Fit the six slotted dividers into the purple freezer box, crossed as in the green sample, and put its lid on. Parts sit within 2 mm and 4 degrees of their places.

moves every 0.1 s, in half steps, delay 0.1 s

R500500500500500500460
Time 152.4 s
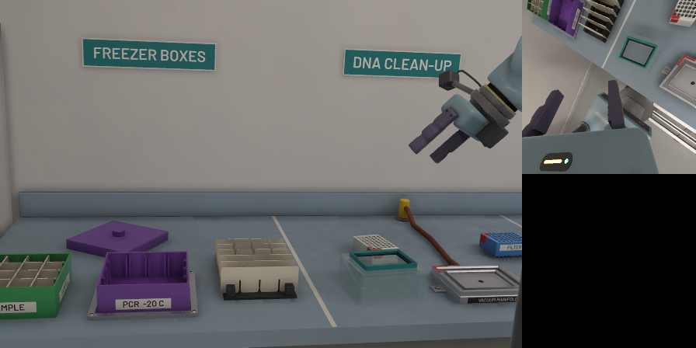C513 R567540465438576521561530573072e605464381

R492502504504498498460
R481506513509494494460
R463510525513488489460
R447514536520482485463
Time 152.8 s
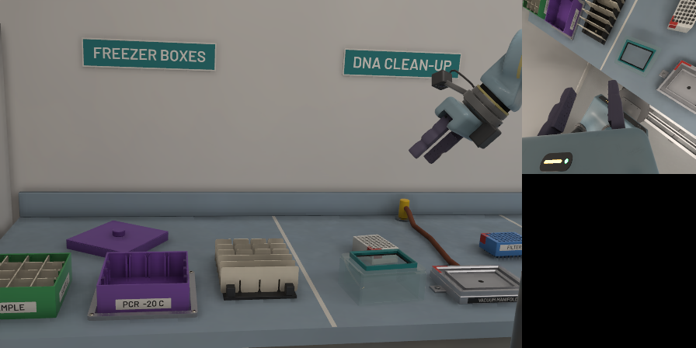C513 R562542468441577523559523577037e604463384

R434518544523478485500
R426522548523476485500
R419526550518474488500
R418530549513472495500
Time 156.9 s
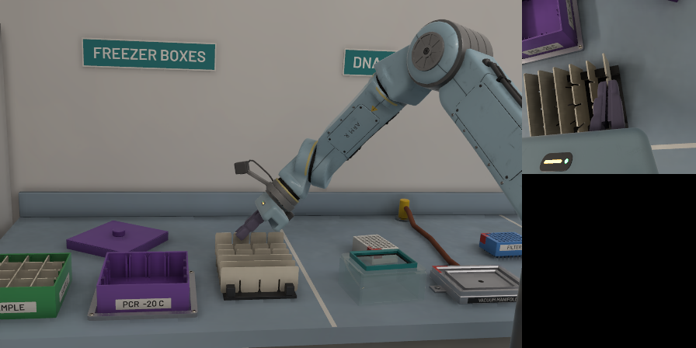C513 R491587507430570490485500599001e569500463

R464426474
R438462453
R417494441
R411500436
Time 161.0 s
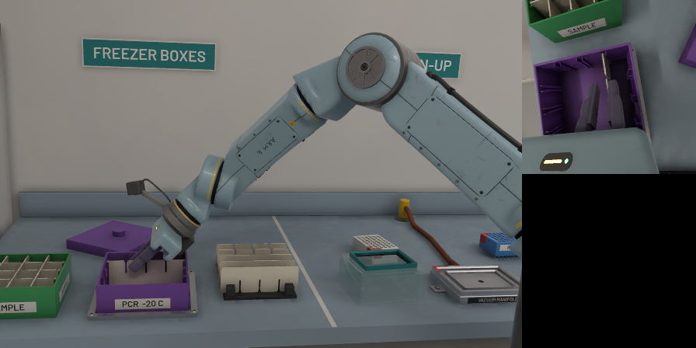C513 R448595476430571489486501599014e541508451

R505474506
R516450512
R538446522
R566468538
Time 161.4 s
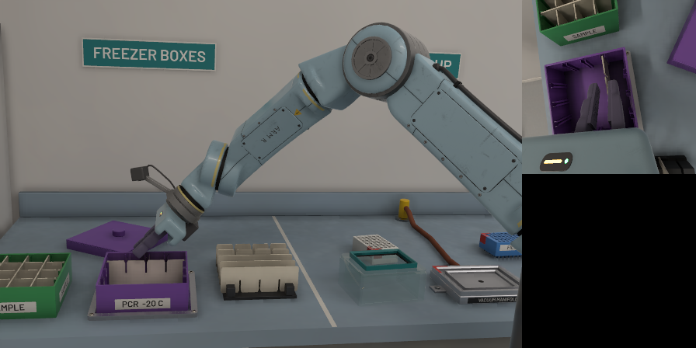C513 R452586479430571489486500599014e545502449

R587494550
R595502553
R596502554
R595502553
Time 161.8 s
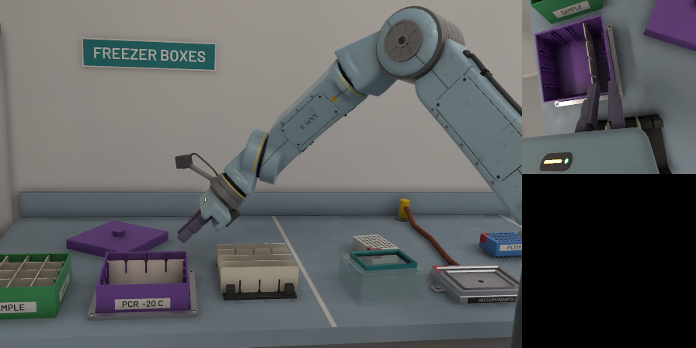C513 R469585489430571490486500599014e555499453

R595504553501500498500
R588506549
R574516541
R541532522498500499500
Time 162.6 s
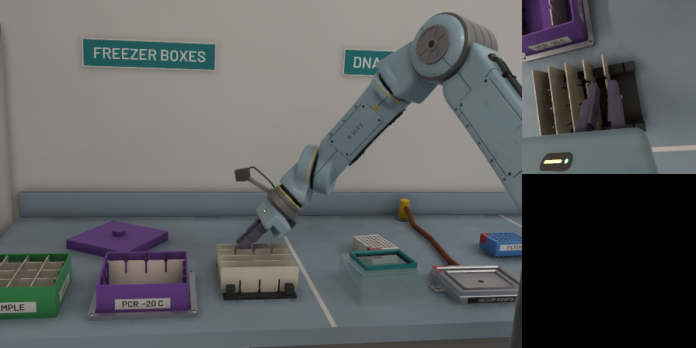C513 R492593501430571490486500599014e570500463

hold
hold
R500500500500500500486
hold
hold
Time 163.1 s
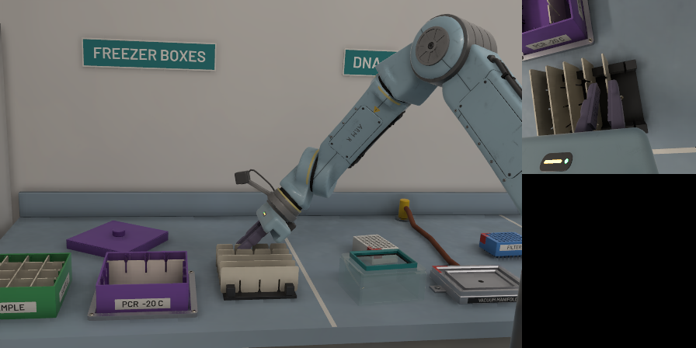C513 R492594500430571490486500599013e570500464

hold
hold
hold
R500492500
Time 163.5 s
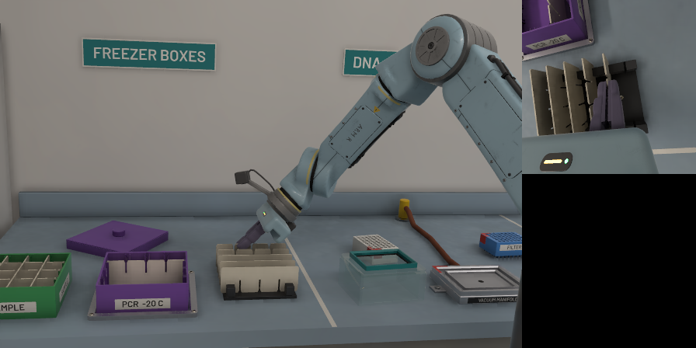C513 R492594500430571490486500599001e570500464

R500470500
R497444498
R488422489
R470426476
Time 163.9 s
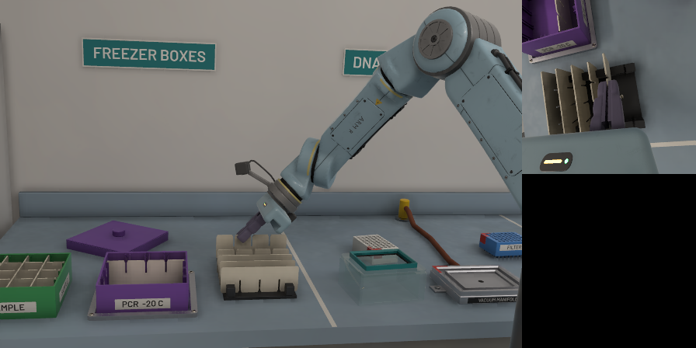C513 R492588500430571490485500599001e570497460

R443456456
R420486440
R412500434
R412500434
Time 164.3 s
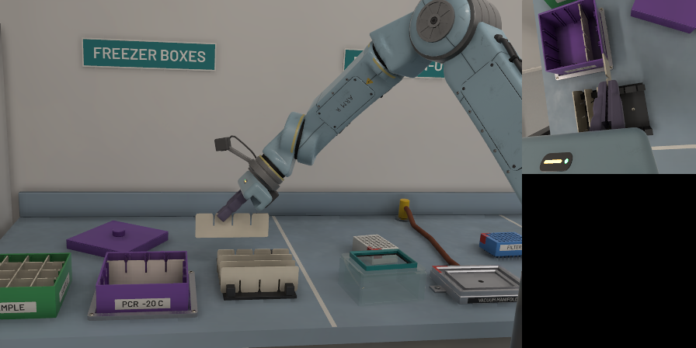C513 R481577492431571489485500599001e565491452

R415500434
R415500434
R415500434
R422504441
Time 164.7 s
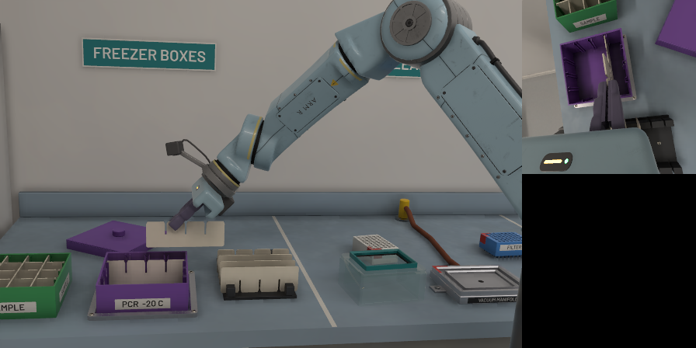C513 R461578477431571489486501599001e553493445

R446516459
R471522479
R490514493
hold
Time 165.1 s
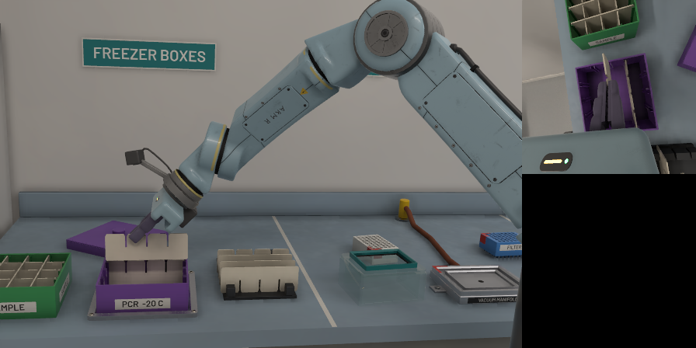C513 R449581468431571490486501599001e544497441

hold
hold
R499504502
R499510502
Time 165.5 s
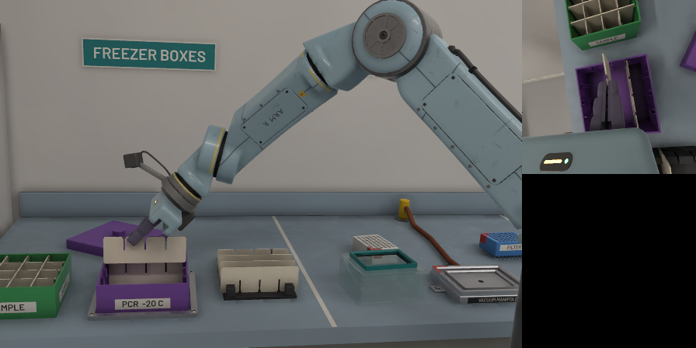C513 R449581468431571489486501599001e544497441

R499516502
R500518500
R500522500
R500528500
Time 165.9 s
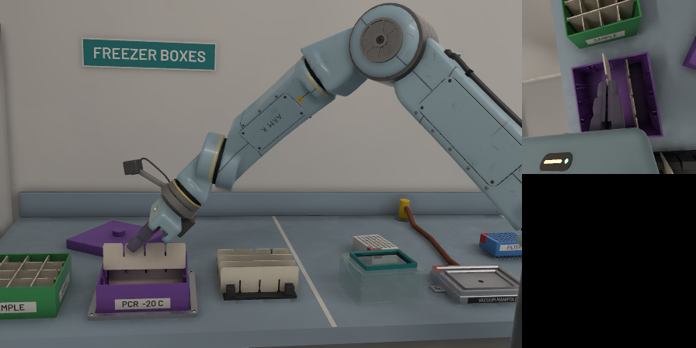C513 R449585468431571489486501599001e543499444

R500532500
R500534500
R500532500
R500524500
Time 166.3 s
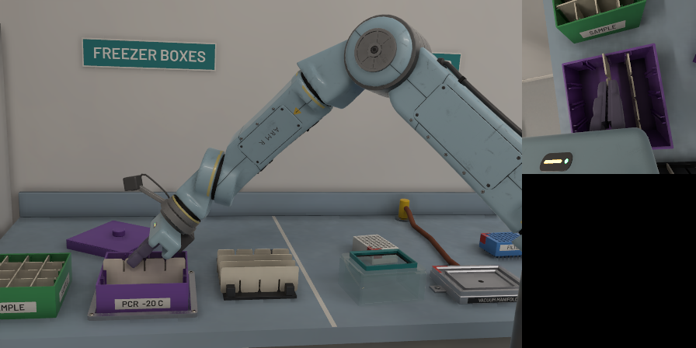C513 R449592468431571490486501599001e543502446

R501516498
R500512500
R500506500
hold
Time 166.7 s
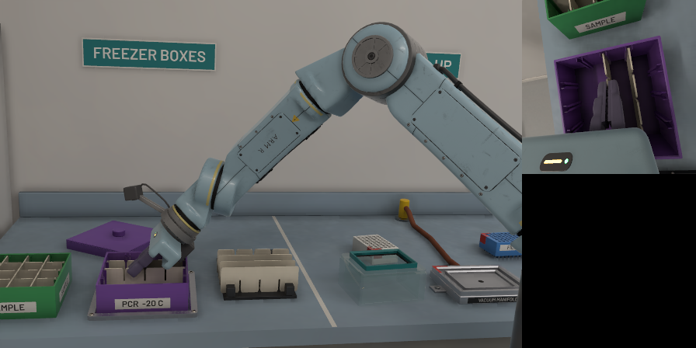C513 R449595468431571489486501599001e542505449

hold
R500502500500500500510
R500502500500500500508
hold
hold
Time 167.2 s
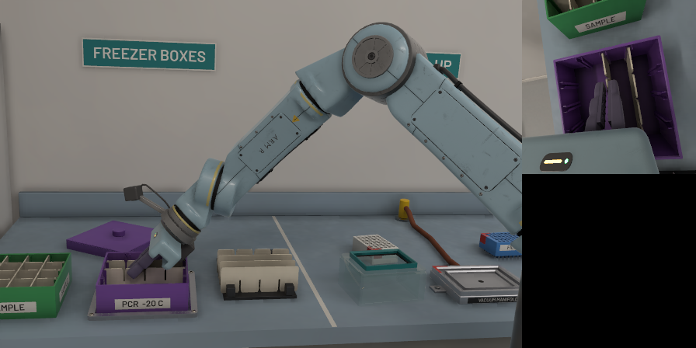C513 R449595468431571490486501599011e542505449

R499494502
R499486504
R506468509
R519444514
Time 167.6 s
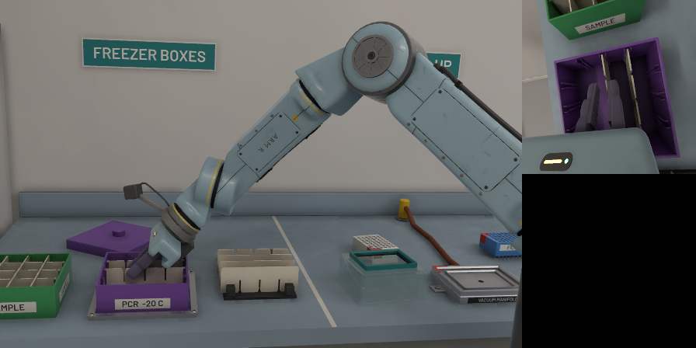C513 R449593469431571490486501599014e543503447

R545446527
R573474542
R591498555e568482539
R592504556
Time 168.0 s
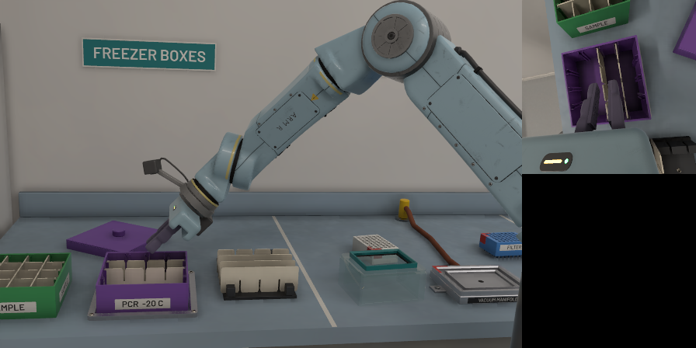C513 R458585474431571490486500599014e550497447

R594502555501498498500
R595504556
R592504554
R589510554
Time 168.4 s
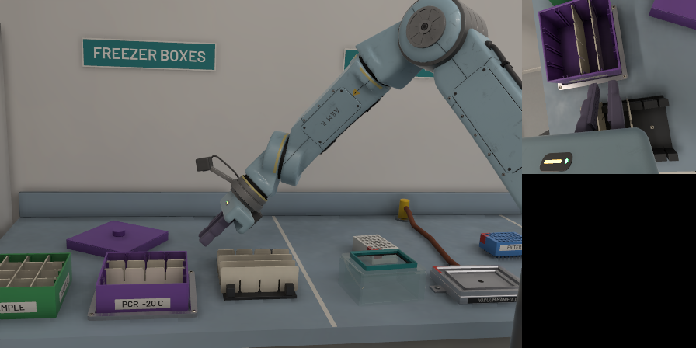C513 R479585486431571490485500599014e564494454

R566520538
R534534517
R510540503
R501532496
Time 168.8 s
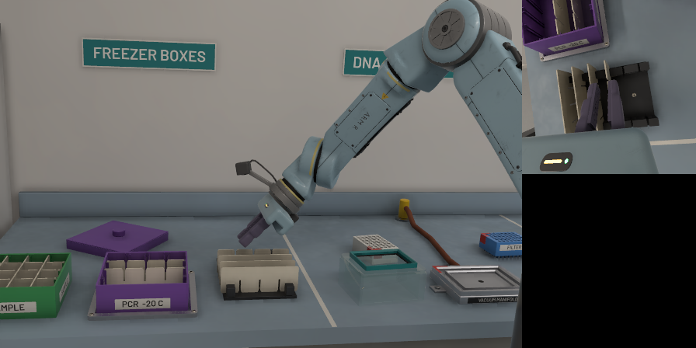C513 R493589494431571489485500599014e573495460

R501522496
hold
hold
hold
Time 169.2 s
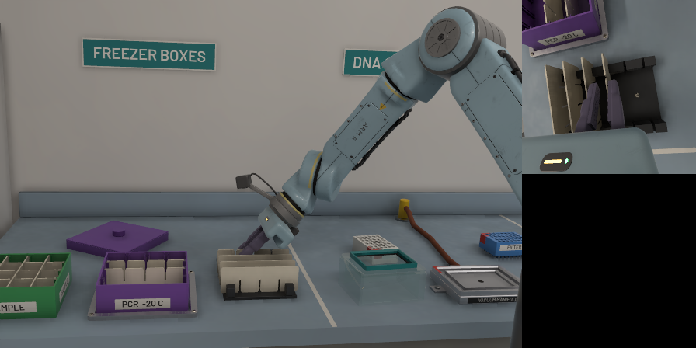C513 R493594494431572490485500599014e573498463

R500500500500500500486
hold
hold
hold
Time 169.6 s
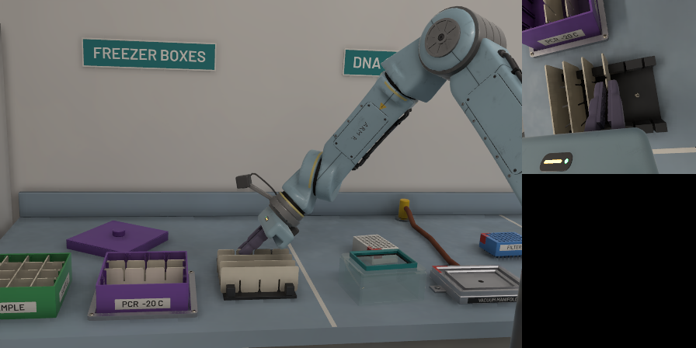C513 R493594494431572490485500599002e573498462

hold
R500500500
R500488500
R500466500
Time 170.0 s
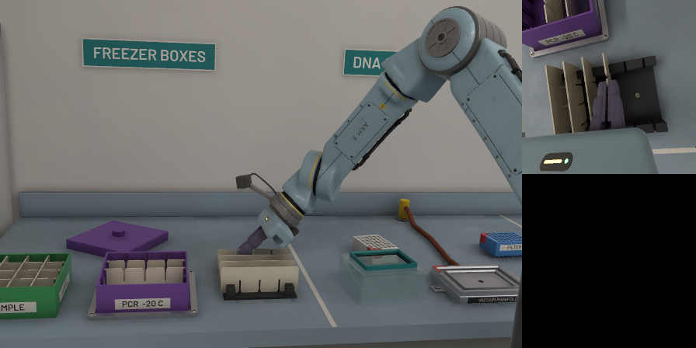C513 R493594493431571490485500599001e573498462

R495440497
R485418490
R464430472
R436462449
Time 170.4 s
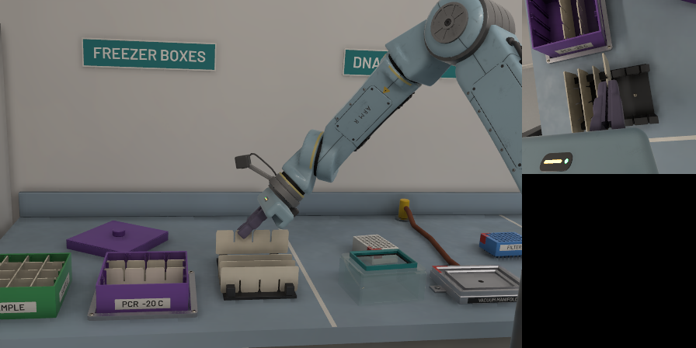C513 R492582493431571489485500599001e572491455

R416492435
R414500431
R414500431
R416500432
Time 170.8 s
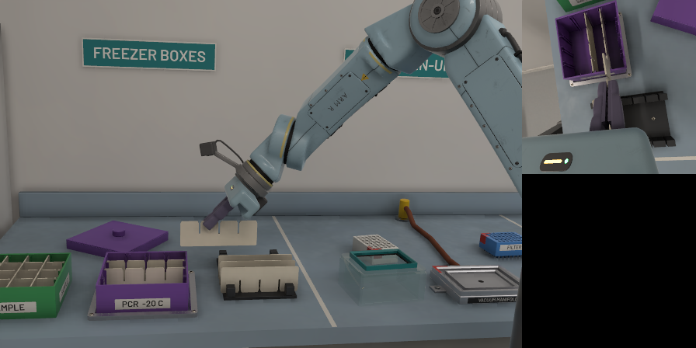C513 R476578480431572489485500599001e563489448

R416500432
R414500431
R424506441
R449520461
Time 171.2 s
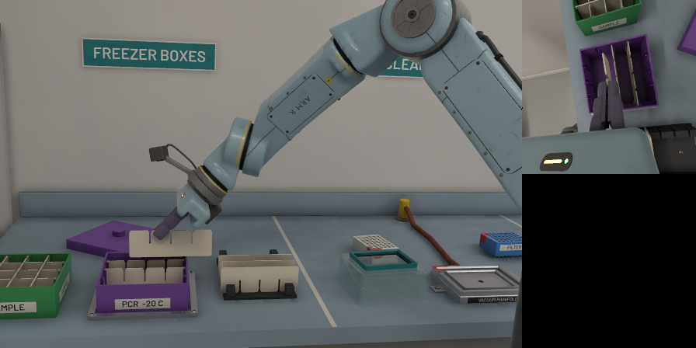C513 R457578465431572489485500599001e551491441

R477522481
R492510494
hold
hold
